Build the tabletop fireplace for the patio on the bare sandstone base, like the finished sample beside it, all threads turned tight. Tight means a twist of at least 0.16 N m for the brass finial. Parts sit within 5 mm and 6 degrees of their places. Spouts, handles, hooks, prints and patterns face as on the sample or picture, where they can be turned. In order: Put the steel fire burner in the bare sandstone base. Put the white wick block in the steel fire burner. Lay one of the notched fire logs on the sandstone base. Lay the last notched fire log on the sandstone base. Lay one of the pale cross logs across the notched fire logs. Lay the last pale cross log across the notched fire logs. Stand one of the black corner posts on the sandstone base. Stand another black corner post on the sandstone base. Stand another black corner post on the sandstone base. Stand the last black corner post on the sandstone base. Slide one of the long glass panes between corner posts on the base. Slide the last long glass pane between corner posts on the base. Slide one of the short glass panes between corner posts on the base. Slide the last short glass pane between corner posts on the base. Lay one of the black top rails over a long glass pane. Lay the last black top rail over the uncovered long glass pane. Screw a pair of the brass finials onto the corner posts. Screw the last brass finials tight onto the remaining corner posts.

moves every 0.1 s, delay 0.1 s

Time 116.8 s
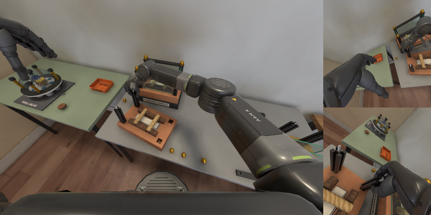C553 R461619370497600501410497543031t514523624i521569626m504568625r488562622l472563610e548566315 L413544326500600500500500400096t515512623i521394624m504394625r487393622l472396602e370548263 E500551

R502482498t501488500i500514499m500514500r500516500l500519500
R501475498t500493500i500508500m500509500r500512500l500515499
R502470498
R505466496500501500500r500504500
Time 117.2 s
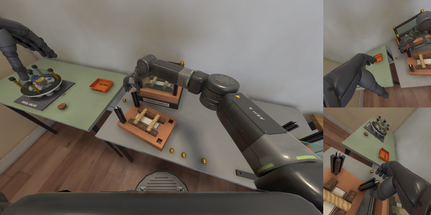C553 R461610370497600501410497543055t515512624i521582626m504582625r488581622l472583609e549562316 L413544326500600500500500400096t515512623i521394624m504394625r487393622l472396602e370548263 E500551

R513467492499503500500e517479504
R529471487499505500500
R545476482500506500500
R557483480500507500500
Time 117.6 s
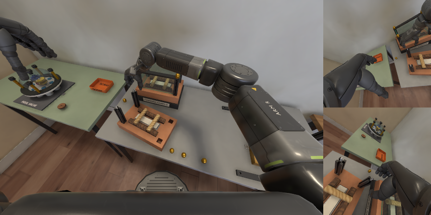C553 R472598366498600501413497549055t515512624i521582626m504582625r488582622l472584609e564554317 L413544326500600500500500400096t515512623i521394624m504394625r487393622l472396602e371548264 E500551

R563488479499507500500
R564493478499507500500e564494484
R563496478499507500500e560495480
R564499479499506500500e558498475
